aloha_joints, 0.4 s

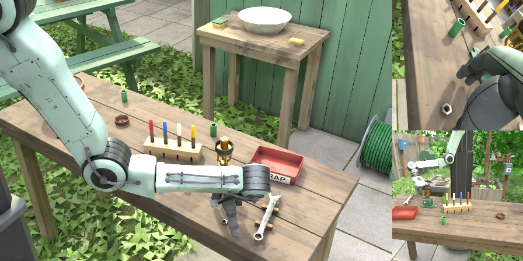R joints 61 16 71 36 -98 -105, 390 -325 29, 0 0 -100, 70 71 0, 115, tips 19 -12 148, 31 125 149, 8 125 150, -14 49 79. Torso joints 736. Camera -403 -672 911, 72 40 -56, 48 -88 -1
[1.063, 0.280, 1.248, 0.624, -1.704, -1.826, 1.00, 0.019, -0.012, 0.148, 0.031, 0.125, 0.149, 0.008, 0.125, 0.150, -0.014, 0.049, 0.079, 0.736]

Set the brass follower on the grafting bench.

[1.056, 0.272, 1.348, 0.635, -1.769, -1.758, 0.84, 0.019, -0.001, 0.149, 0.031, 0.111, 0.150, 0.008, 0.114, 0.150, -0.014, 0.049, 0.079, 0.736]
